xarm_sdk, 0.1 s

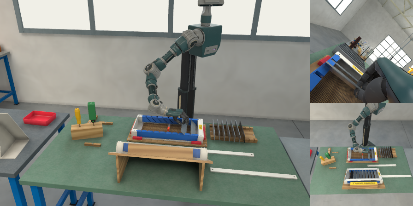R 332 -441 76, 42 33 -84, 55 65 53, 0, tips 15 31 124, 19 44 118, 5 44 112, -12 68 121, -28 70 109. Base. Camera 1384 -1490 926, -71 55 -43, 61 79 0
arm.set_servo_cartesian([331.9, -441.0, 76.1, 147.9, 5.0, 136.3])
arm.set_gripper_position(0)
arm.move_thumb(14.9, 31.4, 124.2)
arm.move_index(18.6, 43.8, 118.2)
arm.move_middle(5.0, 43.8, 111.8)
arm.move_ring(-12.1, 68.2, 121.4)
arm.move_little(-27.8, 69.8, 109.1)
base.move(0.0, 0.0, 0.0)

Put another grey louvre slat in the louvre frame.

arm.set_servo_cartesian([333.1, -440.6, 75.6, 147.9, 5.1, 136.3])
arm.move_thumb(15.8, 48.5, 118.8)
arm.move_index(19.7, 38.5, 115.3)
arm.move_middle(5.0, 40.9, 109.7)
arm.move_ring(-12.3, 68.3, 121.7)
arm.move_little(-27.7, 69.7, 109.0)
